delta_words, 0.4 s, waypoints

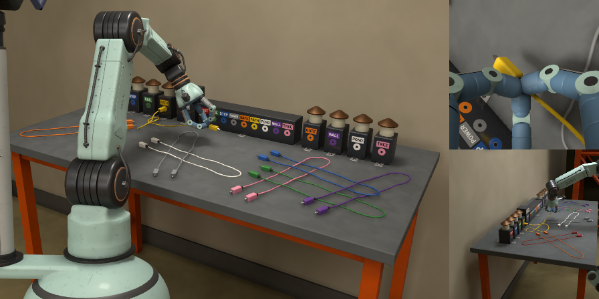R -46 520 1499, 53 82 -20, -72 56 41, 1, tips 0 -10 130, 8 0 133, -8 1 133. Base. Camera 582, 1 37 93, 100 -2 0

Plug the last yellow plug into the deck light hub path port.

R right 33 up 2 near 4 tipnear 6 ccw 24 tipright 8 open 3t500510494i479492483m520492483 B500500500
